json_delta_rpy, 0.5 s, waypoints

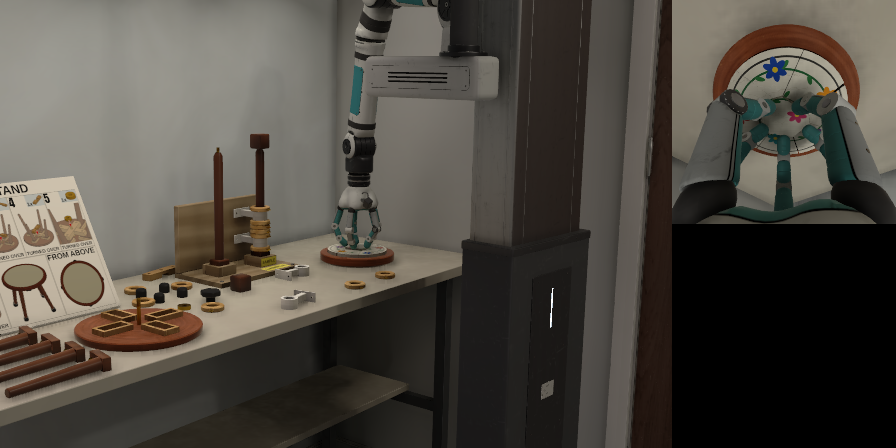R 502 -138 799, 0 0 -100, 100 5 0, 44, tips 0 -30 145, 27 -9 146, 19 27 146, -16 22 145, -27 -9 146. Camera -1083 1571 1260, 69 -70 -17, -71 -70 1

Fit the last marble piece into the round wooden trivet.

{"arm": {"position": {"x": 0.4, "y": 0.5, "z": -2.0}, "rotation": {"roll": 0.1, "pitch": 0.2, "yaw": -0.4}, "grip": 0.35, "thumb": {"thumb_x": 0.0, "thumb_y": -14.0, "thumb_z": 2.0}, "index": {"index_x": 10.0, "index_y": -3.0, "index_z": 1.0}, "middle": {"middle_x": 6.0, "middle_y": 6.0, "middle_z": 1.0}, "ring": {"ring_x": -7.0, "ring_y": 11.0, "ring_z": 2.0}, "little": {"little_x": -11.0, "little_y": -3.0, "little_z": 1.0}}}
